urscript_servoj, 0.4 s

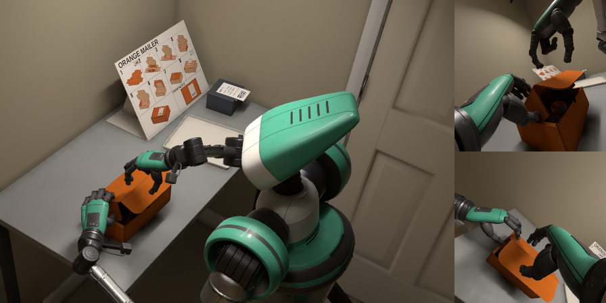R joints 72 13 -57 121 23 -108 59, 467 54 994, 21 5 -98, 96 18 22, 54, tips 14 13 124, 23 81 126, 7 81 125, -10 40 66, -21 40 59. L joints 19 23 0 105 102 -58 -51, 527 113 918, 25 -79 -56, -45 42 -79, 42, tips 15 -18 125, 21 -75 126, 4 -75 126, -12 -76 121, -27 -78 109. Torso joints 193. Base. Camera -243 1056 2158, 32 -70 -64, -86 -50 12
servoj([1.2497, 0.2290, -0.9936, 2.1181, 0.3963, -1.8841, 1.0330]) # right
rq_move(112) # right
set_thumb([0.014, 0.013, 0.124]) # right
set_index([0.023, 0.081, 0.126]) # right
set_middle([0.007, 0.081, 0.125]) # right
set_ring([-0.010, 0.040, 0.066]) # right
set_little([-0.021, 0.040, 0.059]) # right
servoj([0.3248, 0.4053, 0.0085, 1.8334, 1.7862, -1.0136, -0.8853]) # left
rq_move(144) # left
set_thumb([0.015, -0.018, 0.125]) # left
set_index([0.021, -0.075, 0.126]) # left
set_middle([0.004, -0.075, 0.126]) # left
set_ring([-0.012, -0.076, 0.121]) # left
set_little([-0.027, -0.078, 0.109]) # left
set_torso([0.193])
set_base([0.000, 0.000, 0.0000])

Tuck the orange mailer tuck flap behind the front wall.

servoj([1.1856, 0.2788, -1.0412, 2.0909, 0.3263, -1.7644, 1.0332]) # right
rq_move(113) # right
set_thumb([0.015, 0.013, 0.124]) # right
set_index([0.023, 0.081, 0.125]) # right
servoj([0.3240, 0.4047, 0.0077, 1.8340, 1.7848, -1.0129, -0.8852]) # left
rq_move(150) # left
set_thumb([0.016, -0.019, 0.124]) # left
set_index([0.022, -0.072, 0.125]) # left
set_middle([0.004, -0.075, 0.125]) # left
set_base([0.000, 0.000, -0.0003])
